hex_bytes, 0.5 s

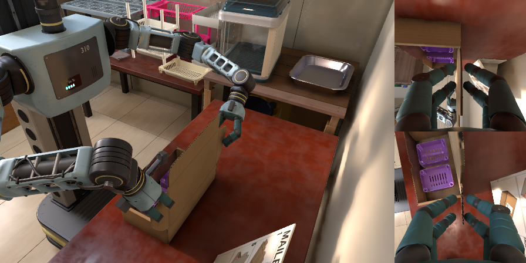R -83 544 421, 25 91 32, 76 2 -65, 13, tips 18 -13 131, 19 17 131, -19 15 131, -19 -16 131. L 95 592 724, -35 62 -71, 90 1 -43, 13, tips 19 14 131, 19 -15 131, -19 -15 131, -19 13 131. Base. Camera 1352, 1 61 79, 100 -2 0

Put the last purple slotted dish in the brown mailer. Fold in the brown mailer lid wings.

800800800800800800FFF8008487FC8007B78008007C87F7800866800800800800800800800FFF80079C80180085C80080084A8008007BA802800800800
